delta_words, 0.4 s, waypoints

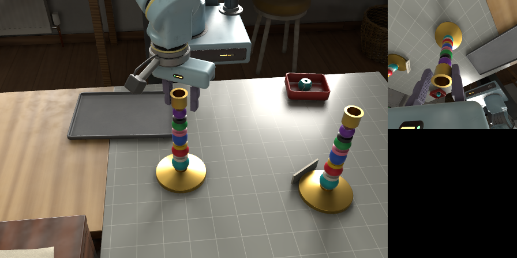R -40 451 585, 0 100 0, -93 0 38, 40. Camera 656, 0 67 74, 100 0 0

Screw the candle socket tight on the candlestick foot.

R left 1 up 5 tipaway 0 open 32
